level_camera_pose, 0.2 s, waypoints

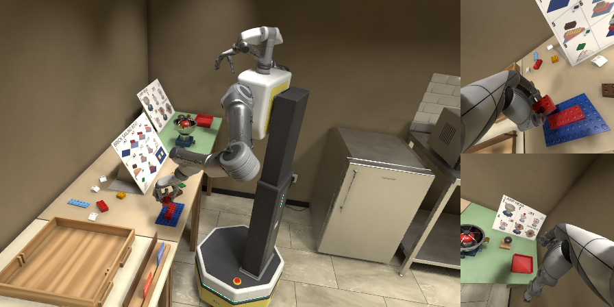R 15 479 2014, 0 100 0, -87 0 49, 104, tips 9 -10 133, 25 112 135, 7 113 135, -11 113 131. L -190 843 1062, 0 100 -1, 100 0 4, 26, tips 15 -28 134, 25 -70 135, 6 -69 135, -11 -47 60. Base. Camera 951, 5 48 88, 99 -11 0
R504620753500600500413500549104t500500500i500500500m500500500r500500500 L452711516500600499600500504026t500500500i500500500m500500500r500500500 B500500500

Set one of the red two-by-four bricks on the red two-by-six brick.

R503620754500600500413500549104 L455717515499600499600501492011t499470489i498515495m499515494
